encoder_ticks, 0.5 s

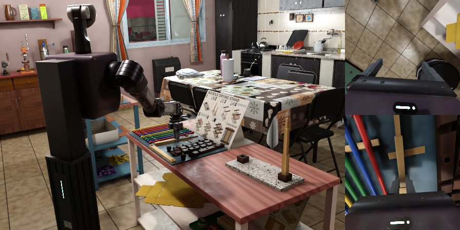R joints 44 -6 -9 35 -8 -79 57, 636 -114 22, 1 -1 -100, -60 -80 0, 15. L joints -2 -3 39 104 -5 -92 -35, 386 463 65, 13 8 -99, 0 -100 -8, 110. Torso joints 742. Base. Camera -1013 -1063 725, 83 49 -27, 49 -87 -5
2546,1976,1940,2447,1953,1154,2691,15,2029,2017,2493,3235,1995,997,1654,110,742,0,0,2048

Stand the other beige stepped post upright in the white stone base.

2502,1985,1947,2598,1941,1057,2695,0,2029,2016,2493,3235,1995,997,1654,110,742,0,0,2048
